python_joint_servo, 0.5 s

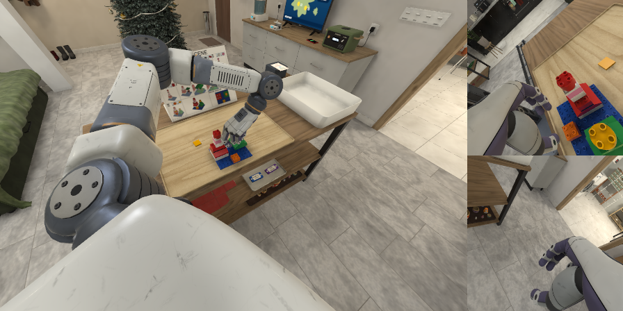R joints 114 95 -108 116 82 -60 14, 467 -431 989, 0 0 -100, 99 17 0, 38, tips 15 20 125, 24 73 126, 6 74 125, -10 40 66, -21 39 60. L joints 103 50 -112 101 112 -109 -152, 430 307 934, 1 0 -100, 93 -36 1, 38, tips 15 -20 124, 24 -73 125, 7 -73 125, -10 -41 64, -22 -39 58. Torso joints 657. Base. Head 40 52. Camera 108 49 1362, 48 40 -78, 64 -77 0
right.servo_j([1.985, 1.651, -1.878, 2.033, 1.437, -1.051, 0.249])
right.gripper.move(0.038)
right.move_thumb(0.015, 0.020, 0.125)
right.move_index(0.024, 0.073, 0.126)
right.move_middle(0.006, 0.074, 0.125)
right.move_ring(-0.010, 0.040, 0.066)
right.move_little(-0.021, 0.039, 0.060)
left.servo_j([1.791, 0.878, -1.950, 1.757, 1.963, -1.908, -2.649])
left.gripper.move(0.038)
left.move_thumb(0.015, -0.020, 0.124)
left.move_index(0.024, -0.073, 0.125)
left.move_middle(0.007, -0.073, 0.125)
left.move_ring(-0.010, -0.041, 0.064)
left.move_little(-0.022, -0.039, 0.058)
torso.move(0.657)
base.move(0.000, 0.000, 0.000)
head.move(0.690, 0.901)

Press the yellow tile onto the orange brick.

right.servo_j([1.982, 1.652, -1.880, 2.033, 1.435, -1.046, 0.248])
right.gripper.move(0.039)
right.move_middle(0.006, 0.073, 0.125)
left.servo_j([1.861, 0.964, -1.944, 1.712, 2.071, -1.960, -2.536])
left.gripper.move(0.039)
left.move_thumb(0.015, -0.019, 0.124)
left.move_ring(-0.010, -0.040, 0.066)
left.move_little(-0.021, -0.039, 0.060)
torso.move(0.659)
